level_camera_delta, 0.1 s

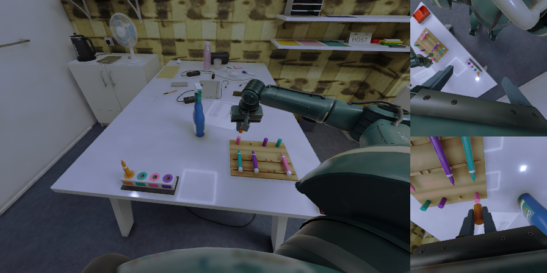R 155 417 539, 2 94 34, -100 1 2, 18. L -101 -58 155, 0 100 0, -87 0 -50, 110. Base. Head -30 41. Camera 555, 0 65 76, 100 0 0

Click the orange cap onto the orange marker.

R448493478500493500482 L500500500
